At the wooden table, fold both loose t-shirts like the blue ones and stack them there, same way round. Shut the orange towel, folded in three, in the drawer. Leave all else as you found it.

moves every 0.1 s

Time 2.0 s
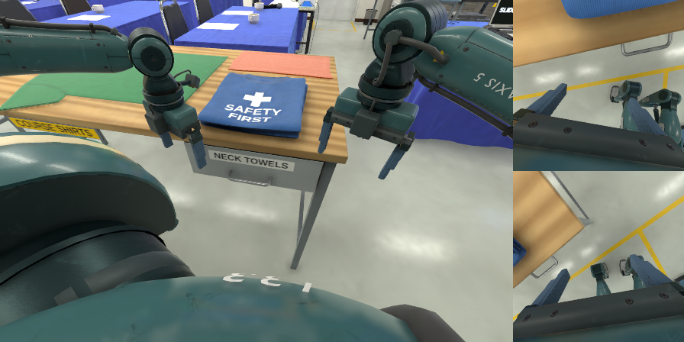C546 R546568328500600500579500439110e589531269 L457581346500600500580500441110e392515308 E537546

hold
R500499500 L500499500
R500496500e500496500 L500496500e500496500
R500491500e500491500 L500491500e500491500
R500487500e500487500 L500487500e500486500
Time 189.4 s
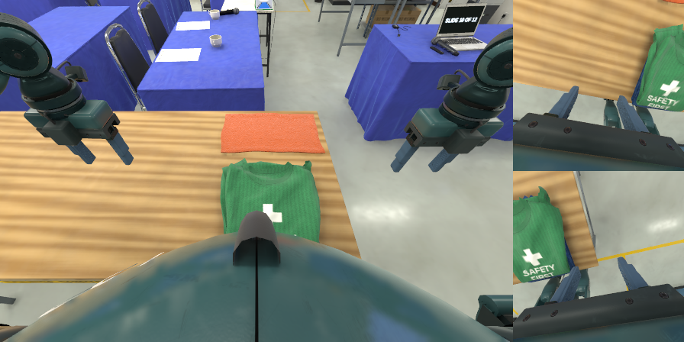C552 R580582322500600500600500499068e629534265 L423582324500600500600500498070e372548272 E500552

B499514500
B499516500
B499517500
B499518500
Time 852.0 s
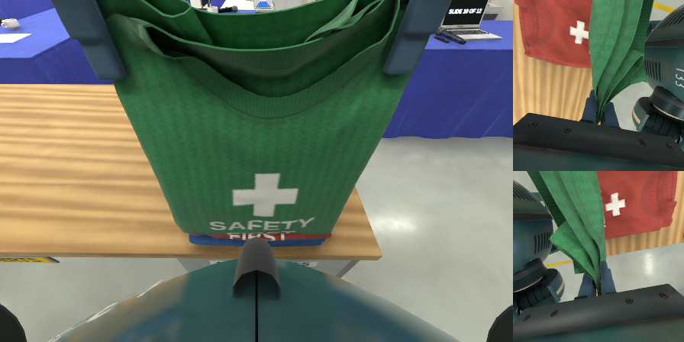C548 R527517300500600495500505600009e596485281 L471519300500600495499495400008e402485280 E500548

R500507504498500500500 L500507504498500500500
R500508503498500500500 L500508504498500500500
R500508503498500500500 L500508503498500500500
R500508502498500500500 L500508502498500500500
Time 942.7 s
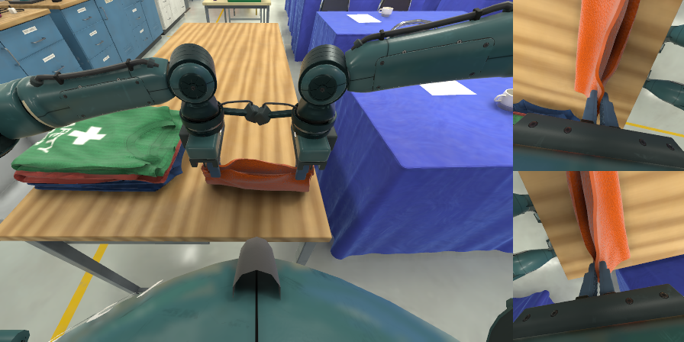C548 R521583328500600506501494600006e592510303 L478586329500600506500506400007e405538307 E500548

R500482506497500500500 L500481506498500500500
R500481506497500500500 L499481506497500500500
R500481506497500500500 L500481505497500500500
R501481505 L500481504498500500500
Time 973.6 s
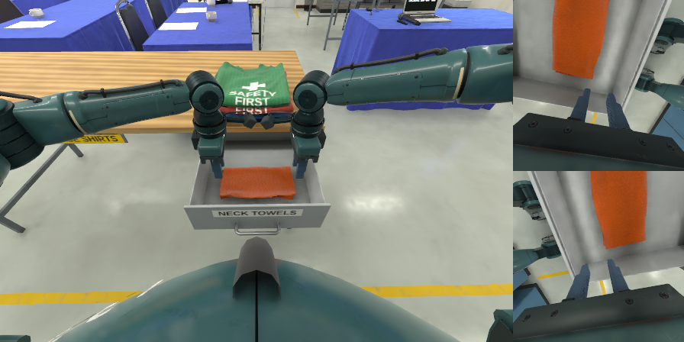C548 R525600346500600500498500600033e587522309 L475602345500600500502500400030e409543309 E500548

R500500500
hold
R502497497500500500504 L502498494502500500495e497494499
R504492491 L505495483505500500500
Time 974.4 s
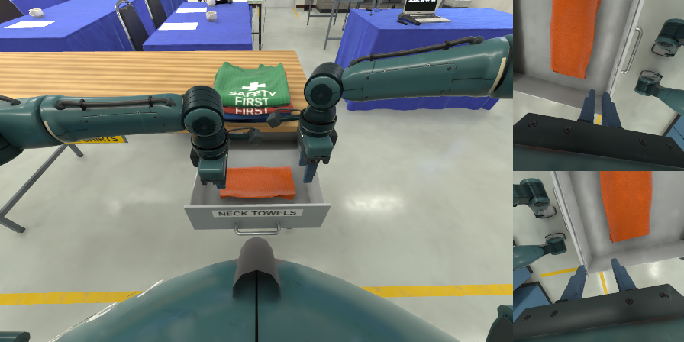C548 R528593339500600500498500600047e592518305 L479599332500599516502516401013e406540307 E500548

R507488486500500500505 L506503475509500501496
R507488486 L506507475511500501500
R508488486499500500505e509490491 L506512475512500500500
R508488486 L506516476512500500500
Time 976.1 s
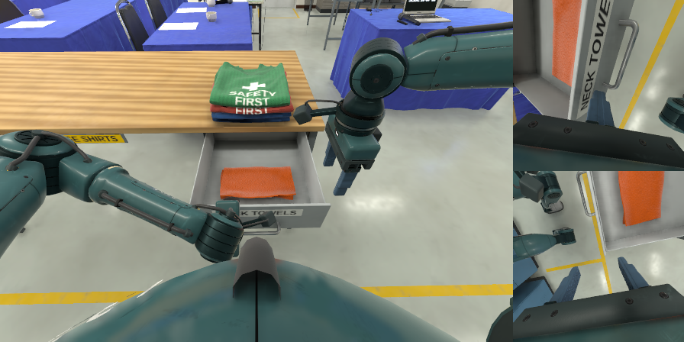C548 R538581324500600500498500600070e606512293 L485623319499583556502556418000e416556309 E500548

L501505509501500500500
L501504509501500500500
L500503508501500501500
L501503509502500500500
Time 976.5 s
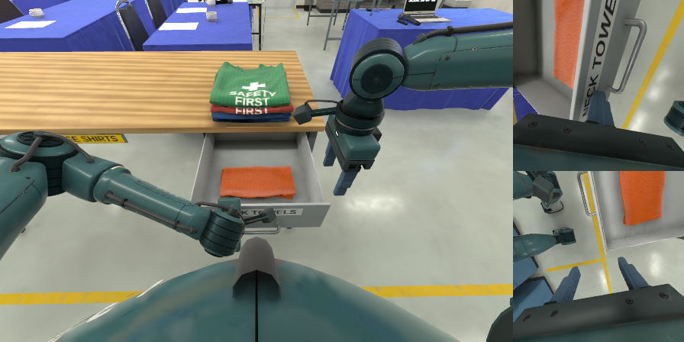C548 R538581324500600500498500600070e606512293 L485625322499582558502558418000e416557309 E500548

L500503510502500500500
L500502510
L499501510502500500500
L499502510
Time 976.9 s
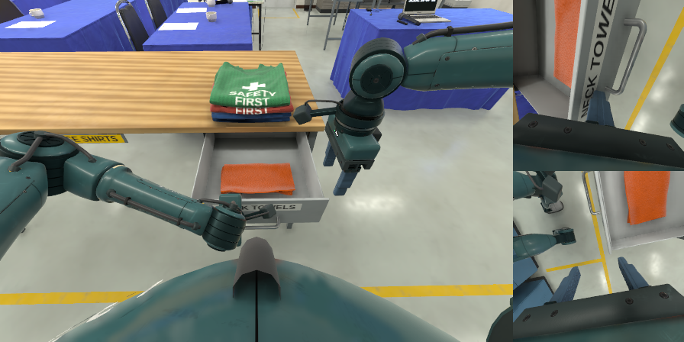C548 R538581324500600500498500600070e606512293 L485626327499580560501560420000e416557309 E500548

L500502510502500500500
L500501510
L500501511502500500500
L500500511
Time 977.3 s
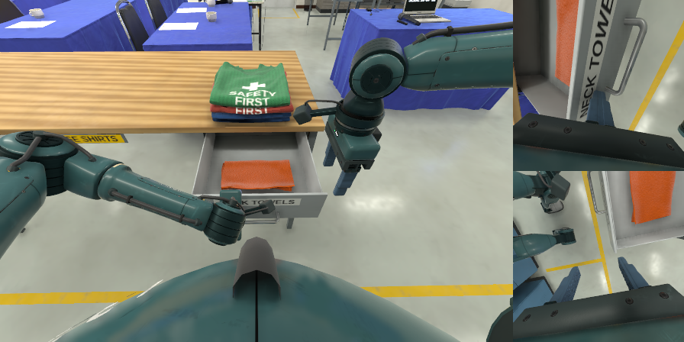C548 R538581324500600500498500600070e606512293 L485626331499578562501562422000e416557309 E500548

L500500506
L500500502
hold
hold
L500500509502499500500e503497502
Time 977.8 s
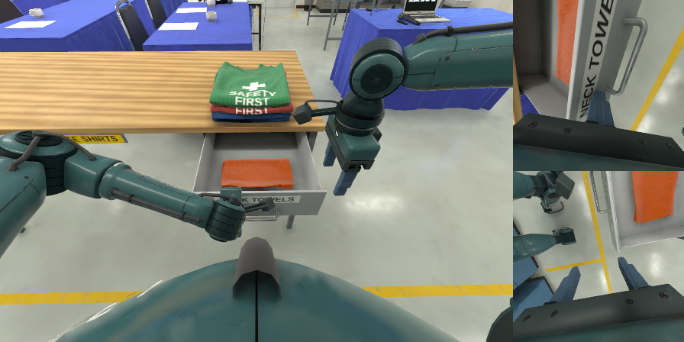C548 R538581324500600500498500600070e606512293 L485626333499578562501562422000e416556309 E500548

L500501518504499500500
L499501522505500500500
L499501521504500500500
L499501521504500500500
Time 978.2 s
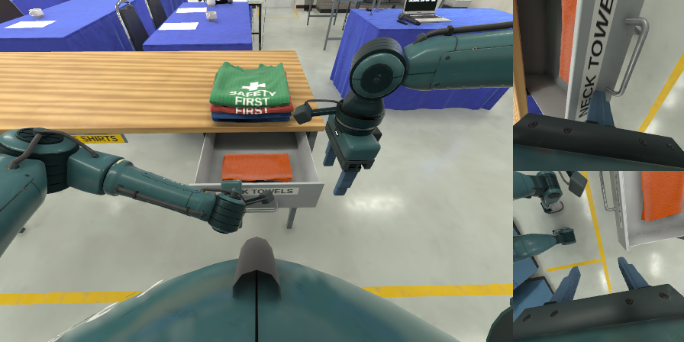C548 R538581324500600500498500600070e606512293 L485626341498574567502567426000e416556309 E500548

L499501521504500500500
L499501521504500500500
L499501521504500500500
L499501521504499500500e505498502
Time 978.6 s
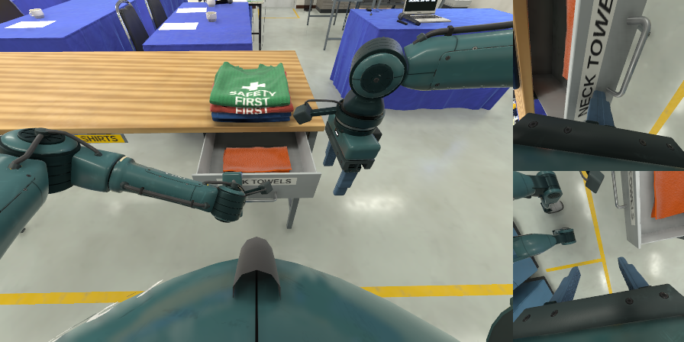C548 R538581324500600500498500600070e606512293 L485627350499570571501571430000e417556309 E500548

L499501520504499500500
L499501521504500500500
L499501521504500500500
L500501521504500500500
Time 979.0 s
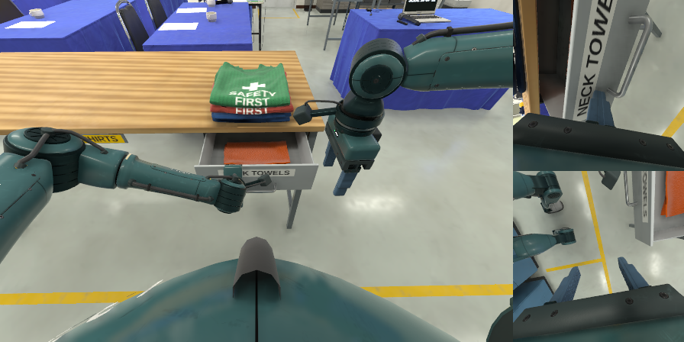C548 R538581324500600500498500600070e606512294 L484627359498566576502576434000e419556310 E500548

L500501520504500501500
L500501520504500500500
L499501520504500500500
L499501520503500500500e506499502
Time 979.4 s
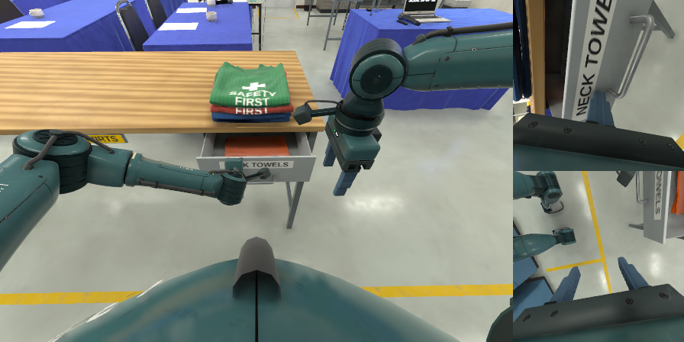C548 R538581324500600500498500600070e606512294 L484628368498561579501579439000e421557310 E500548

L499501520503500500500e506499502
L499501521504500500500e507501502
L499501521504500500500
L500501520503500500500
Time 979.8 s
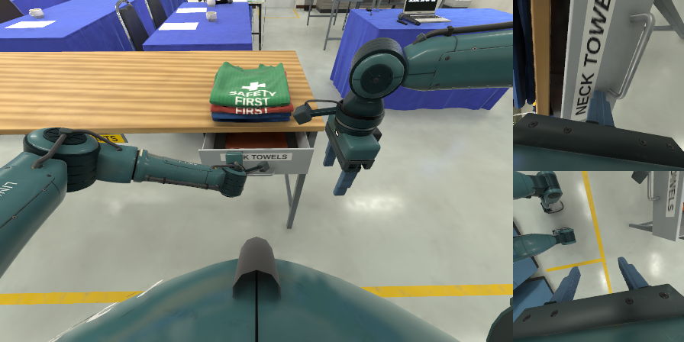C548 R538581324500600500498500600070e606512293 L484628377498557582501582443000e423557311 E500548

L500501520503500500500
L500501520504500500500
L499501520504500500500
L499501520503500500500
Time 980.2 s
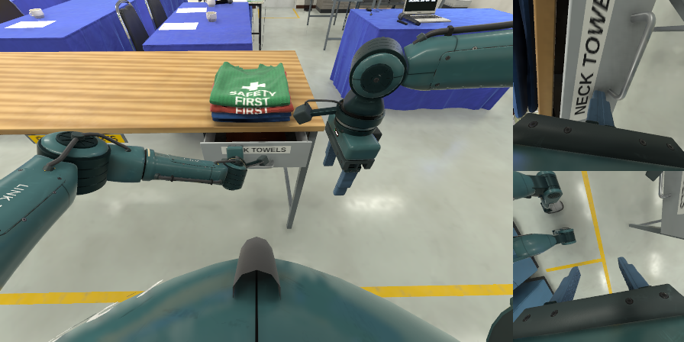C548 R538581324500600500498500600070e606512293 L484628386498552585501585448000e427559311 E500548

L499501519503499500500
L500500512
L500500504501500500500
hold
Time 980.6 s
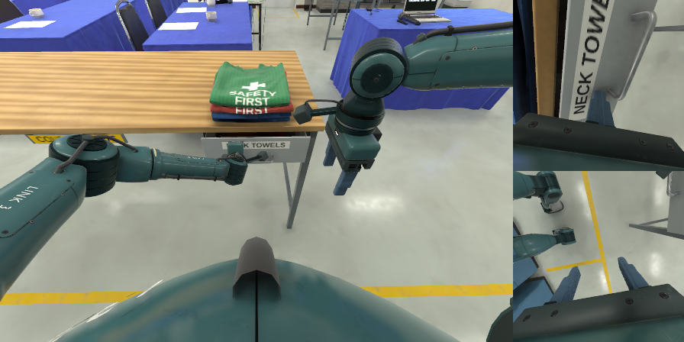C548 R538581324500600500498500600070e606512293 L484628391498550587501587450000e429560311 E500548

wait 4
L500499501
hold
hold
hold
L500499503
L500499505
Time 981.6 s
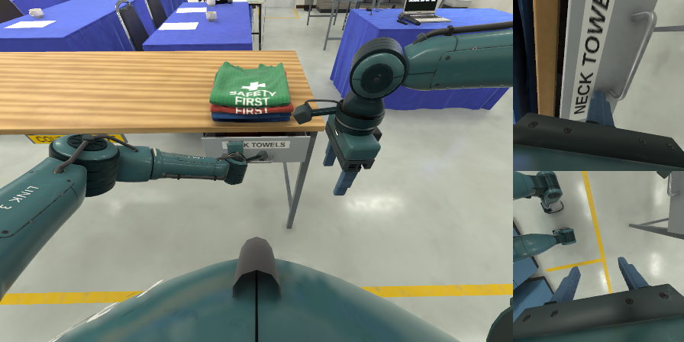C548 R538581324500600500498500600070e606512293 L484628392498550587501587450000e429560311 E500548

L500499505501500500500
L501500504
L500500504
L500500504
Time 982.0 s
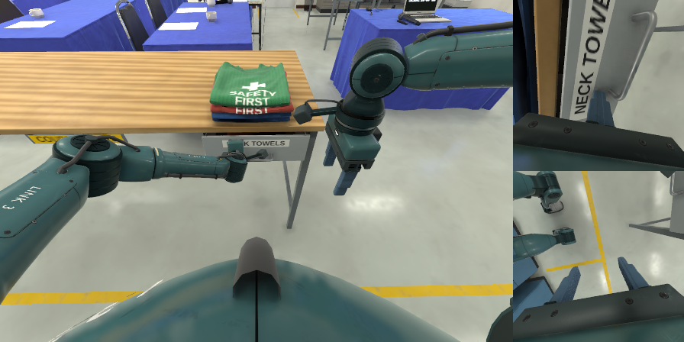C548 R538581324500600500498500600070e606512293 L484628394498549587501587451000e430561311 E500548

L500500504501500500500
L500500504
L501500504
L501500504
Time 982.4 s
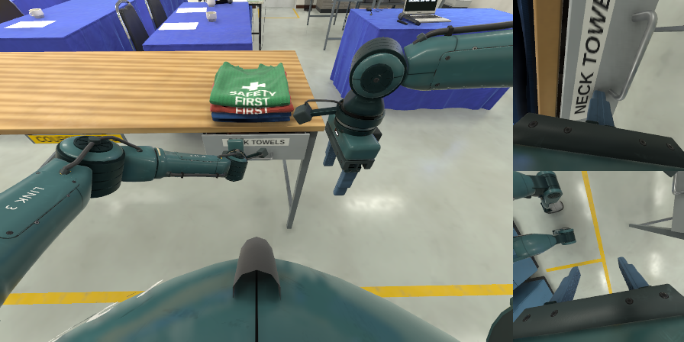C548 R538581324500600500498500600070e606512293 L484628395498548587501587452000e431561311 E500548

L501500504
L500501504501500500500
L500501504e505499501
L500501503
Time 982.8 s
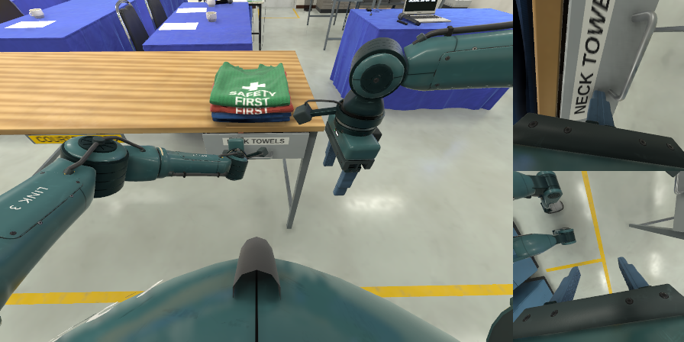C548 R538581324500600500498500600070e606512293 L484628397498548588501588452000e433561312 E500548

L500500504
L500500504
L500501504
L500501504501500500500
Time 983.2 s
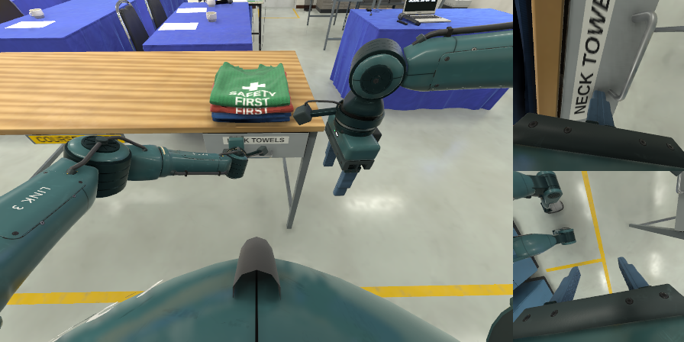C548 R538581324500600500498500600070e606512294 L484628398498547588501588453000e434561312 E500548

L500501505
L500501506
L500501500
hold
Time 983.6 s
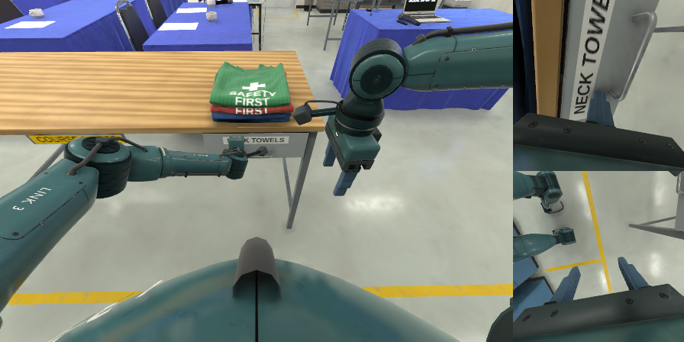C548 R538581324500600500498500600070e606512293 L484628398498547588501588453000e434562311 E500548

hold
hold
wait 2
L500496486498500500500
L500492472496500500500
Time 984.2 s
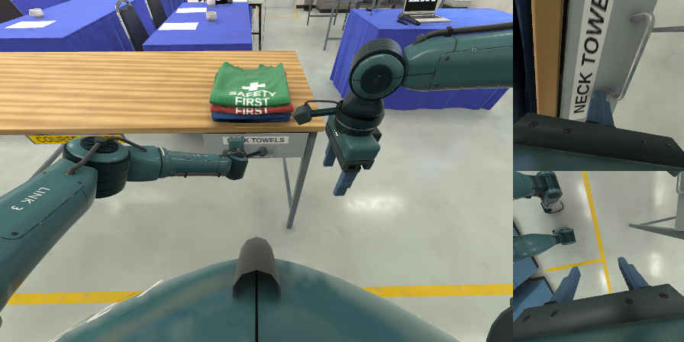C548 R538581324500600500498500600070e606512293 L484628396498548588501588452000e432561312 E500548

L499490467495500500500
L498489468495500500510e480486500
L497489468492500499509e480481500
L496488468489500500512e480481499
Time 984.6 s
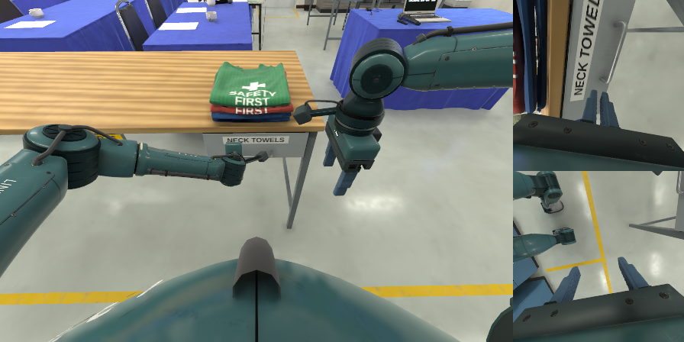C548 R538581324500600500498500600070e606512293 L483623382498556583502583444009e423555312 E500548

L494486469487500500500e480480498
L492485470487500500511e479479497
L490484470487500500500e480480496
L489484470486500500507e481481495
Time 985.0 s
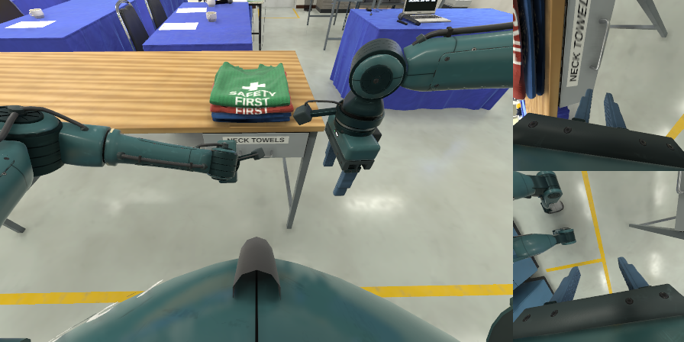C548 R538581324500600500498500600070e606512293 L480616369498570571502571430022e414546310 E500548

L488483470486500500500e481479494
L487483470487501500507
L488482471487501499500
L488482472486500499507
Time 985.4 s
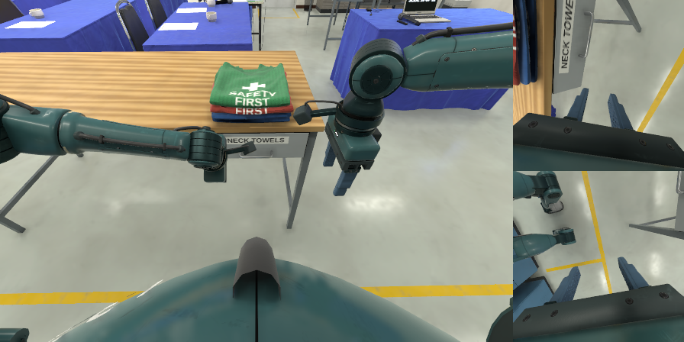C548 R538581324500600500498500600070e606512293 L474609356500583557502557418037e406538307 E500548

L488481472486500500500
L488481472486500500506
L488481472485500500500
L488480472485500500507
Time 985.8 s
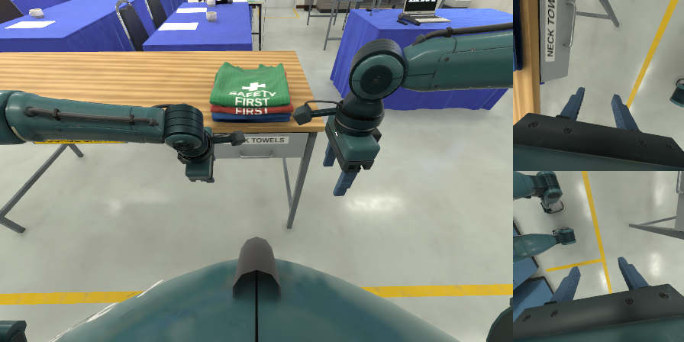C548 R538581324500600500498500600070e606512293 L469601344500592538502538408050e399532303 E500548

L487480473486500500500e487485489
L486480473486500500506e487485488
L486479473485501500500
L486478474485501500507
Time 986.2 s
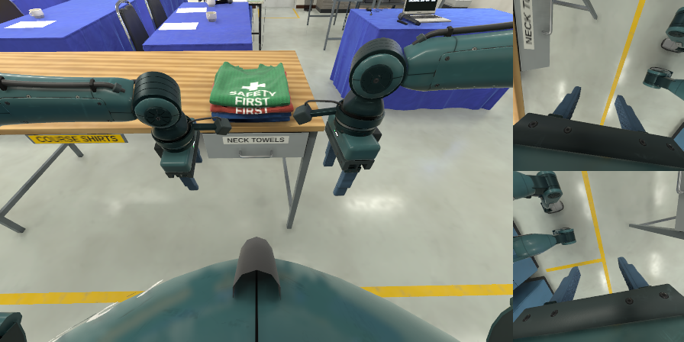C548 R538581324500600500498500600070e606512293 L464592334500598521502521402063e393526297 E500548

L485477474485500500500
L486479476487500500500
L491487485492500500500
hold
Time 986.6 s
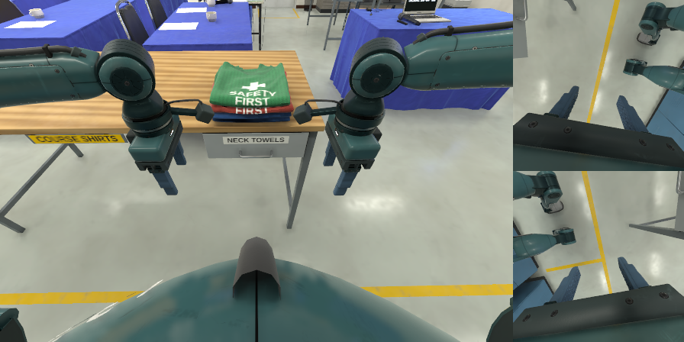C548 R538581324500600500498500600070e606512293 L458583324500600501502501400070e388524293 E500548

hold
L500500500499500500500
hold
hold
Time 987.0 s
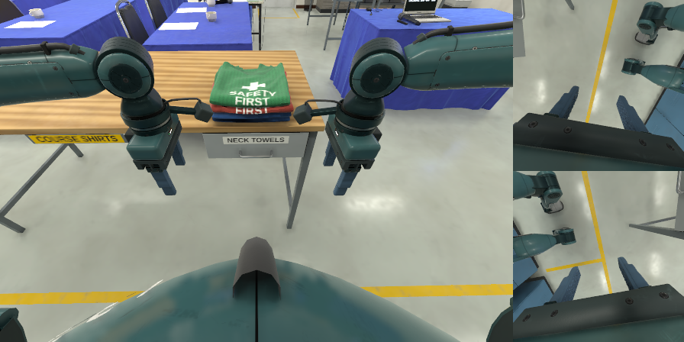C548 R538581324500600500498500600070e606512293 L458583323500600500502500400070e388523293 E500548

hold
hold
L500501500
hold
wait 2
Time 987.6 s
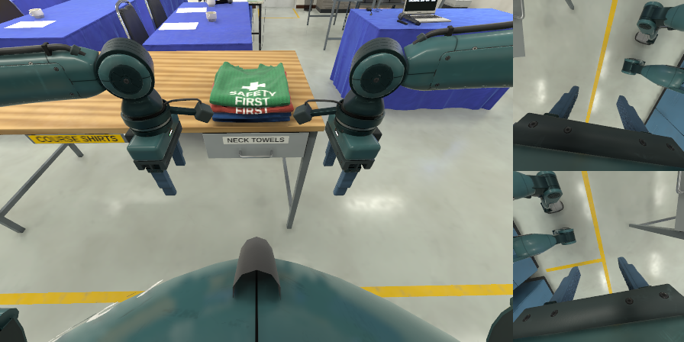C548 R538581324500600500498500600070e606512293 L458583323500600500502500400070e388524293 E500548

hold
hold
hold
hold
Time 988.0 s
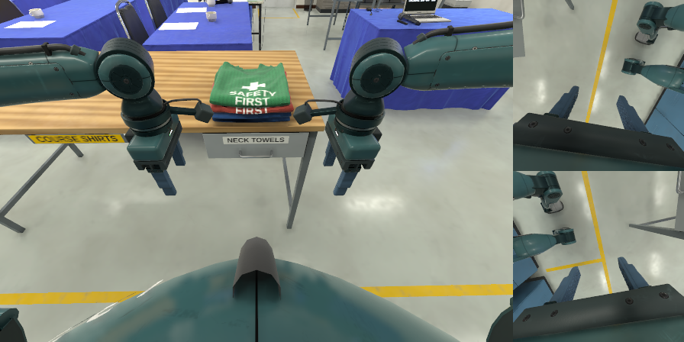C548 R538581324500600500498500600070e606512293 L458583323500600500502500400070e388524293 E500548

hold
hold
hold
hold
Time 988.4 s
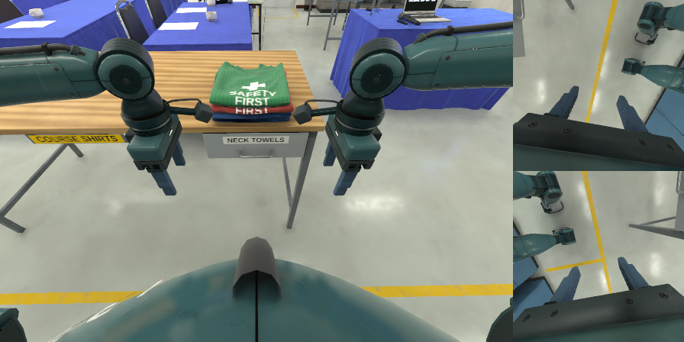C548 R538581324500600500498500600070e606512293 L458583323500600500502500400070e388524293 E500548

done
